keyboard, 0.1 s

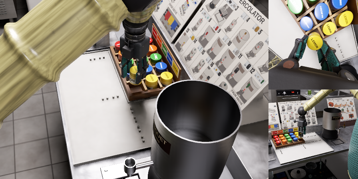R 15 724 832, 0 100 0, 85 1 -53, 43. Camera 842, 2 69 72, 100 -2 0

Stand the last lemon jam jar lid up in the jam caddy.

> d1 f4 x9
